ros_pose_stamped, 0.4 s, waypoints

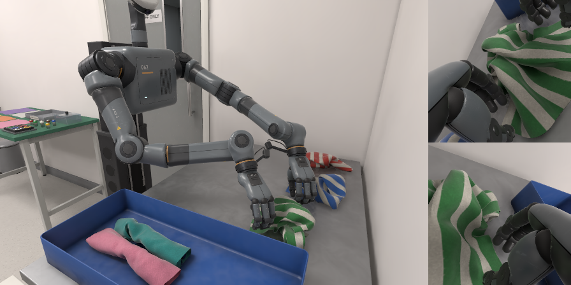R 646 -194 836, 2 -1 -100, 73 -68 2, 38, tips 17 19 124, 26 74 125, 6 74 124, -15 75 121. L 715 -22 831, 1 -2 -100, -59 81 -2, 28, tips 17 -25 123, 26 -69 125, 6 -69 124, -15 -70 121. Base. Camera 802 -756 1260, -45 83 -32, 88 48 0
right_pose: {position: {x: 0.6459, y: -0.1936, z: 0.8358}, orientation: {x: 0.916, y: 0.401, z: 0.008, w: 0.009}}
right_gripper: {position: 0.0381}
right_thumb: {thumb_x: 0.0169, thumb_y: 0.0194, thumb_z: 0.1235}
right_index: {index_x: 0.0260, index_y: 0.0741, index_z: 0.1249}
right_middle: {middle_x: 0.0056, middle_y: 0.0739, middle_z: 0.1245}
right_ring: {ring_x: -0.0151, ring_y: 0.0746, ring_z: 0.1210}
left_pose: {position: {x: 0.7150, y: -0.0221, z: 0.8312}, orientation: {x: -0.308, y: 0.951, z: -0.010, w: 0.003}}
left_gripper: {position: 0.0284}
left_thumb: {thumb_x: 0.0168, thumb_y: -0.0246, thumb_z: 0.1234}
left_index: {index_x: 0.0256, index_y: -0.0694, index_z: 0.1245}
left_middle: {middle_x: 0.0056, middle_y: -0.0695, middle_z: 0.1245}
left_ring: {ring_x: -0.0146, ring_y: -0.0695, ring_z: 0.1211}
base: {forward: 0.0000, left: 0.0000, turn_left: 0.000}

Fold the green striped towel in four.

right_pose: {position: {x: 0.6449, y: -0.1919, z: 0.8178}, orientation: {x: 0.914, y: 0.406, z: 0.009, w: 0.009}}
right_gripper: {position: 0.0390}
right_thumb: {thumb_x: 0.0170, thumb_y: 0.0181, thumb_z: 0.1235}
right_index: {index_x: 0.0262, index_y: 0.0748, index_z: 0.1249}
right_ring: {ring_x: -0.0151, ring_y: 0.0744, ring_z: 0.1210}
left_pose: {position: {x: 0.7124, y: -0.0257, z: 0.8172}, orientation: {x: -0.308, y: 0.951, z: -0.010, w: 0.004}}
left_gripper: {position: 0.0280}
left_thumb: {thumb_x: 0.0168, thumb_y: -0.0248, thumb_z: 0.1234}
left_index: {index_x: 0.0255, index_y: -0.0690, index_z: 0.1238}
left_middle: {middle_x: 0.0056, middle_y: -0.0701, middle_z: 0.1245}
left_ring: {ring_x: -0.0147, ring_y: -0.0694, ring_z: 0.1211}
base: {forward: -0.0005, left: 0.0000, turn_left: 0.000}
